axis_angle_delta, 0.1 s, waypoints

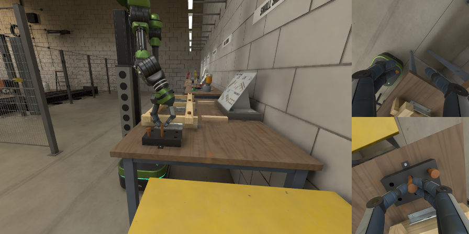R 327 -740 97, -7 1 -100, -96 26 7, 10, tips 0 -12 144, 12 12 146, -12 16 146. L 68 612 148, 0 0 -100, 87 50 0, 60, tips 0 39 146, 12 -38 146, -12 -38 147. Base. Camera 440 -1326 306, -9 95 -29, 99 10 1

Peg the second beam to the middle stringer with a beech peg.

right position: -0.1 1.0 2.9; rotation: 0.29 -0.09 0.95 0.3; gripper: 0.0; thumb: 0.0 2.3 -1.3; index: 0.0 -1.8 -0.8; middle: 0.0 -2.2 -1.0
left position: 0.0 0.1 -0.1; gripper: 6.1; thumb: 0.0 0.0 0.0; index: 0.0 0.0 0.0; middle: 0.0 -0.1 0.0
base: 0.0 0.0 0.0
